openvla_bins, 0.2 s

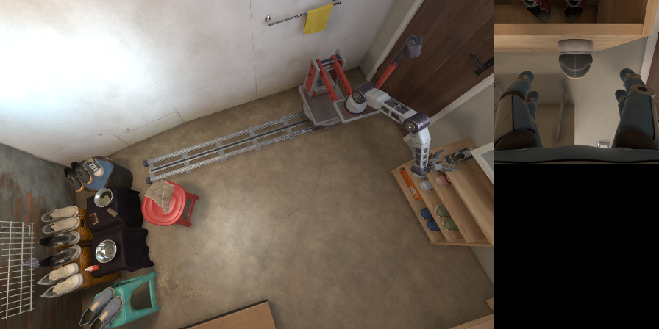R 1457 -28 1612, 94 -25 22, -32 -89 34, 126, tips 19 -73 147, 18 74 147, -18 74 146, -18 -74 147. Base. Camera 2340, -8 -31 -95

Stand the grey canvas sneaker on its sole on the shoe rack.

109 131 116 121 106 136 255 128 128 128 128 128 128 128 128 128 128 128 128 128 128 128
